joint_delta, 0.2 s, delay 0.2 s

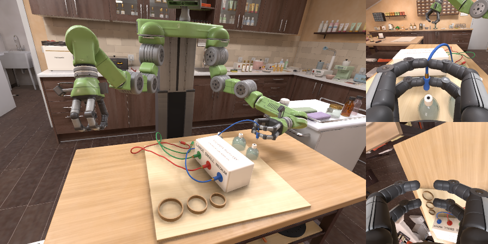R joints 31 36 54 39 139 140 -65, 634 -463 226, 40 2 -92, -89 24 -38, 21, tips 19 -18 130, 18 18 130, -18 18 131, -18 -18 131. L joints 22 23 57 1 133 -133 36, 605 147 144, 11 -99 -5, -99 -11 -5, 0, tips 17 8 130, 18 -6 130, -18 -11 129, -18 11 129. Torso joints 664. Base. Camera 1151 -380 479, -86 31 -41, 32 95 5

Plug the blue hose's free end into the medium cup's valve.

R500500500500500500500501t500499500i500500500m500500500r500500500 L504484485499536508496501t501476479i500533467m500532472r500468472 B500500500
